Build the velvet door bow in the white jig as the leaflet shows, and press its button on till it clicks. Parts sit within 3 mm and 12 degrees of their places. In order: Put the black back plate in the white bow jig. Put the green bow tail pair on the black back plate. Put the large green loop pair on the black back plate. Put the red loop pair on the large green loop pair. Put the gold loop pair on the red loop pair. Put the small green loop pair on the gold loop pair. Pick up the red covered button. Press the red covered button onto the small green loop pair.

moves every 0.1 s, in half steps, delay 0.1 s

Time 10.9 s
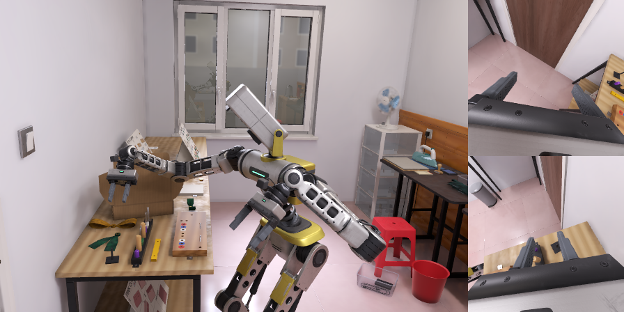C516 R391648588497568427400500504044e441640671 L510628489435568466454500589110e602634497

R482592503502492500500
R484586503502492500500
R486578503502492500500
R488570501502494500500
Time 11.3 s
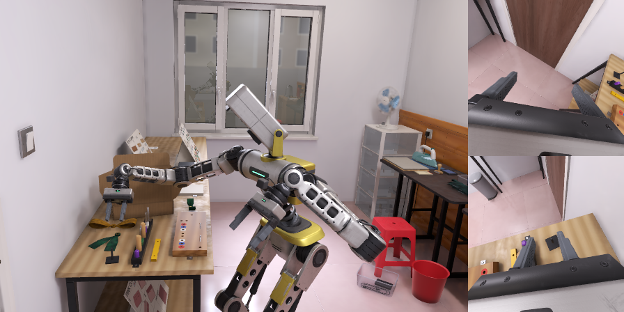C516 R387668588502569428400500497044e443646670 L510628489435568466454500589110e602634497

R492558497500494500500
R496548496500496500500
R498538494502496500500
R498528494
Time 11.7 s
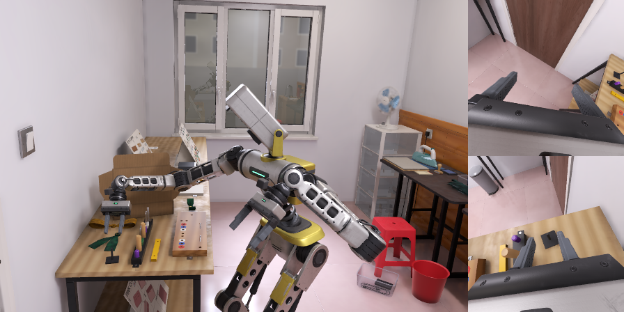C516 R386680588505569428400500493044e443649666 L510628489435568466454500589110e602634497

R498514496
hold
R500500500
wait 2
R501516488
